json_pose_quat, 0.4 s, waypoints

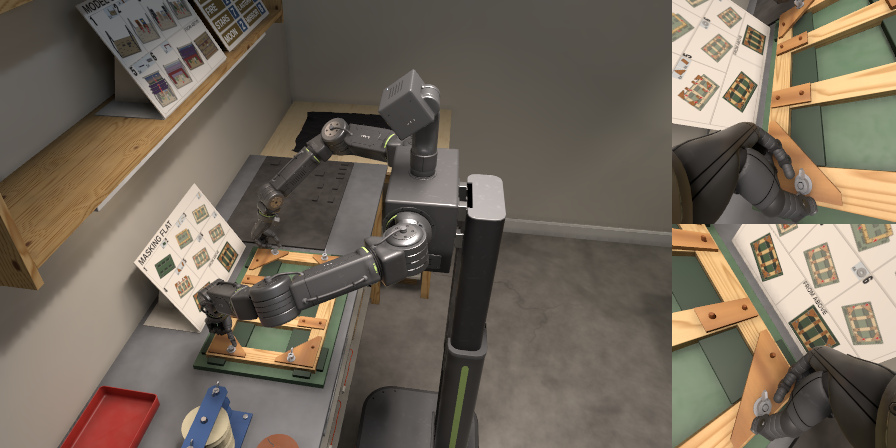R 564 -220 71, -34 -11 -93, 89 28 -36, 14, tips 21 4 105, 17 32 94, 4 29 64, -8 28 56, -16 29 50. L 561 196 74, -22 28 -93, -57 74 36, 18, tips 19 0 104, 17 -32 95, 4 -29 64, -7 -28 57, -17 -29 51. Base. Camera 32 1146 1243, 17 -78 -60, -98 -19 -3
{"right": {"position": [0.564, -0.220, 0.071], "rotation": [0.106, -0.580, -0.794, 0.146], "gripper": 0.014, "thumb": [0.021, 0.004, 0.105], "index": [0.017, 0.032, 0.094], "middle": [0.004, 0.029, 0.064], "ring": [-0.008, 0.028, 0.056], "little": [-0.016, 0.029, 0.050]}, "left": {"position": [0.561, 0.196, 0.074], "rotation": [0.059, 0.318, -0.931, -0.171], "gripper": 0.018, "thumb": [0.019, 0.000, 0.104], "index": [0.017, -0.032, 0.095], "middle": [0.004, -0.029, 0.064], "ring": [-0.007, -0.028, 0.057], "little": [-0.017, -0.029, 0.051]}, "base": [0.000, 0.000, 0.000]}

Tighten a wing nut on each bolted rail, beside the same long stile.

{"right": {"position": [0.550, -0.205, 0.071], "rotation": [0.015, -0.081, -0.981, 0.176], "index": [0.017, 0.032, 0.093]}, "left": {"position": [0.565, 0.215, 0.074], "rotation": [0.135, 0.759, -0.627, -0.112], "gripper": 0.014, "thumb": [0.013, -0.004, 0.105], "index": [0.017, -0.032, 0.094], "ring": [-0.008, -0.027, 0.057], "little": [-0.016, -0.029, 0.051]}, "base": [0.000, 0.000, 0.001]}
